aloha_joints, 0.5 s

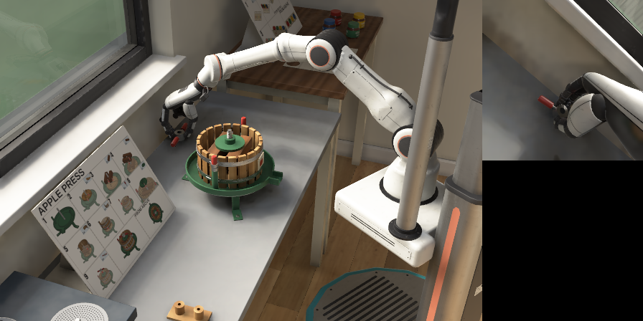R joints -21 50 66 16 35 -46, 788 345 37, 0 1 -100, 76 65 0, 27, tips 22 45 175, 34 93 178, 9 94 177, -14 58 82, -30 58 74. Torso joints 422. Base. Camera -811 1271 1148, 67 -50 -56, -60 -80 0
[-0.359, 0.877, 1.159, 0.274, 0.605, -0.806, 0.20, 0.022, 0.045, 0.175, 0.034, 0.093, 0.178, 0.009, 0.094, 0.177, -0.014, 0.058, 0.082, -0.030, 0.058, 0.074, 0.422, 0.000, 0.000, 0.000]

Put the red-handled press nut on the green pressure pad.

[-0.359, 0.864, 1.152, 0.253, 0.627, -0.795, 0.09, 0.024, 0.064, 0.169, 0.032, 0.083, 0.174, 0.008, 0.084, 0.174, -0.014, 0.060, 0.080, -0.031, 0.060, 0.072, 0.422, 0.000, 0.000, 0.000]
